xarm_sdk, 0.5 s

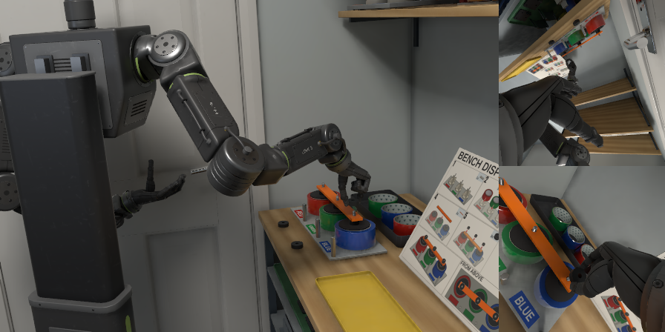R 260 -576 129, -1 0 -100, 72 -70 -1, 15, tips 12 20 104, 12 57 105, 5 38 53, -9 35 47, -18 35 43. L 251 -72 204, 28 -39 88, -1 91 41, 81, tips 13 10 103, 18 -89 104, 3 -90 105, -11 -90 102, -24 -88 86. Base. Camera -1088 -736 607, 92 29 -27, 28 -96 -7
right.set_servo_cartesian([260.5, -575.5, 129.5, -179.6, 0.1, 45.7])
right.set_gripper_position(155)
right.move_thumb(12.5, 19.9, 104.3)
right.move_index(12.5, 56.8, 105.4)
right.move_middle(5.3, 37.6, 53.1)
right.move_ring(-8.6, 35.5, 47.1)
right.move_little(-18.2, 35.0, 43.2)
left.set_servo_cartesian([251.2, -72.3, 204.1, 25.3, 14.5, 7.4])
left.set_gripper_position(850)
left.move_thumb(12.6, 10.5, 103.3)
left.move_index(17.7, -89.1, 104.2)
left.move_middle(3.3, -89.6, 105.2)
left.move_ring(-10.5, -90.1, 102.1)
left.move_little(-23.6, -87.9, 85.7)
base.move(0.0, 0.0, 0.0)

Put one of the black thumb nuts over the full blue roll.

right.set_servo_cartesian([262.6, -579.0, 120.0, -180.0, 0.2, 45.2])
right.set_gripper_position(5)
right.move_thumb(13.8, 35.0, 100.4)
right.move_index(14.6, 41.9, 101.3)
right.move_ring(-8.9, 34.8, 47.7)
right.move_little(-17.9, 35.0, 43.2)
left.set_servo_cartesian([251.0, -72.1, 204.1, 25.2, 14.6, 7.4])
left.move_thumb(12.6, 10.3, 103.3)
base.move(-0.1, 0.1, 0.0)
